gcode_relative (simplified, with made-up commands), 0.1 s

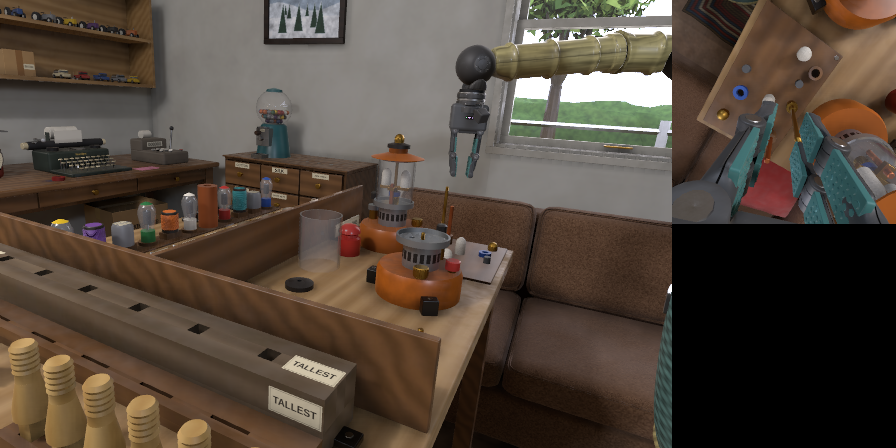R 656 -279 221, 0 0 -100, 85 53 0, 25. Camera 170 702 358, 64 -72 -27, -73 -68 5

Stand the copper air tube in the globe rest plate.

G91 G1 X12.3 Y-18.9 Z-11.4 A-0.1 B0.2 C0.4 S25.0
